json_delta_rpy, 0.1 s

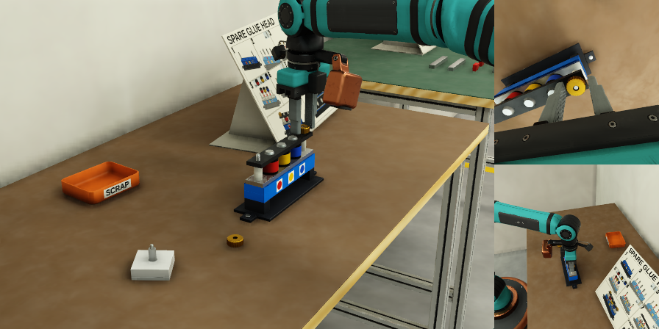R 503 -372 123, 0 0 -100, -43 -90 1, 34. Camera 205 878 573, 29 -87 -39, -95 -31 -1

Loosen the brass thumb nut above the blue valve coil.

{"arm": {"grip": 0.02}}
